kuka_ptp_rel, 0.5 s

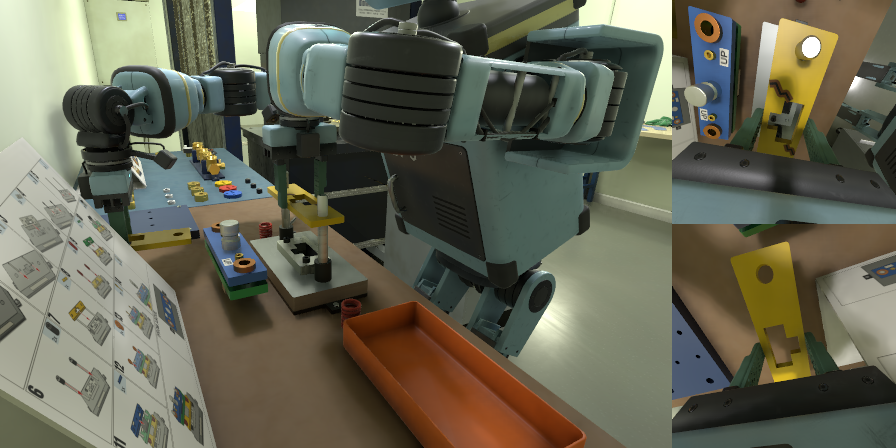R joints 110 11 -93 54 -89 87 -132, 626 -100 963, 0 -1 -100, 8 100 -1, 56. L joints 114 14 -85 115 95 -94 11, 348 0 1025, 0 1 -100, -100 1 0, 56. Torso joints 452. Base. Camera 598 614 1226, -43 -83 -35, -89 45 1

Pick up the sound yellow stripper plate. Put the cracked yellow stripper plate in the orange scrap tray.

R: PTP_REL {A1 5.77, A2 7.30, A3 0.69, A4 17.57, A5 4.04, A6 3.86, A7 30.13}
R: GRIP(45.7)
L: PTP_REL {A1 6.31, A2 2.84, A3 7.05, A4 -0.47, A5 9.44, A6 -4.99, A7 -1.34}
L: GRIP(45.8)
